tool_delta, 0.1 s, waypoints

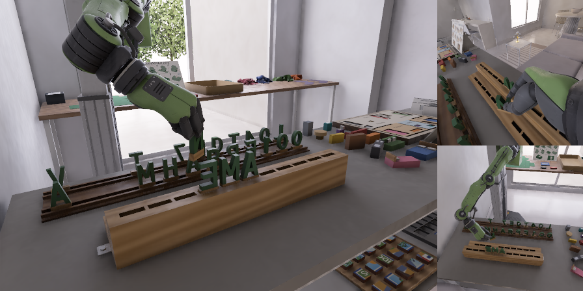R -56 143 513, 21 81 54, 86 10 -49, 2, tips 15 34 125, 16 57 126, 7 44 71, -10 40 64. Base. Camera 321, -1 32 95, 100 3 0

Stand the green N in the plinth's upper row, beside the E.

R501501501500500500498t500503499i500496499m500500500r500500500 B455500504
